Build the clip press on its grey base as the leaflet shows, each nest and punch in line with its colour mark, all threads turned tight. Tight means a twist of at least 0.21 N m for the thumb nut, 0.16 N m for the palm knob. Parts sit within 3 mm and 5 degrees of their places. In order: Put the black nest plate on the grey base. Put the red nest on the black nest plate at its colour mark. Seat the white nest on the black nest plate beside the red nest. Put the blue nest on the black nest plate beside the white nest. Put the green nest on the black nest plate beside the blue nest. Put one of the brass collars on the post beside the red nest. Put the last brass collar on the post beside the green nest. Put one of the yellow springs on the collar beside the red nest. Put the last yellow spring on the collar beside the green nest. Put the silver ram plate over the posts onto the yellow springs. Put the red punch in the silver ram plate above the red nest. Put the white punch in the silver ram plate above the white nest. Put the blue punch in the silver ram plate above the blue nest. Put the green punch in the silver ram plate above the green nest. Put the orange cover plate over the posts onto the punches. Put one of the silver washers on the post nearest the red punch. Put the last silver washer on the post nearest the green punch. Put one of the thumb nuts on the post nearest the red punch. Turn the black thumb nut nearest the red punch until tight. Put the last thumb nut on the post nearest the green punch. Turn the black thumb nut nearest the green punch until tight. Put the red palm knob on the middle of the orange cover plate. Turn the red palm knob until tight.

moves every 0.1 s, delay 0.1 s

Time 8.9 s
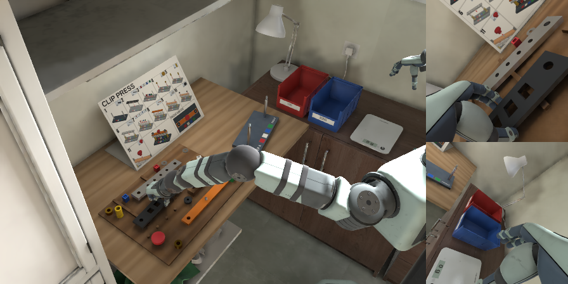C543 R672698535500600500454500589080t513490603i518589604m503590605r489590602e737661479 L454766455501600500582499443038t513486605i520436605m505435605r492464547e520672410

L509469503
L517469506499498500500
L526472510499498500500
L535477515500497500500
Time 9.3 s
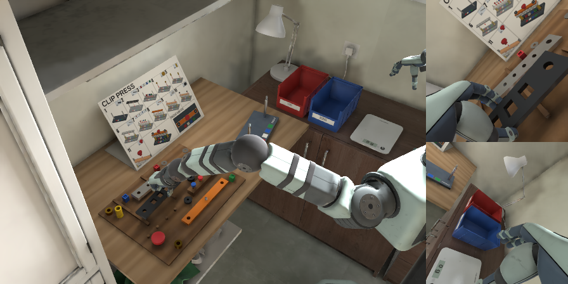C543 R672698535500600500454500589080t513490603i518589604m503590605r489590602e737661479 L459755457502600500584499445038t513486605i520436605m505435605r492464547e523664410

L543482518500496500500
L548486520500496500500
L550487521500496500500
L550488522500495500500
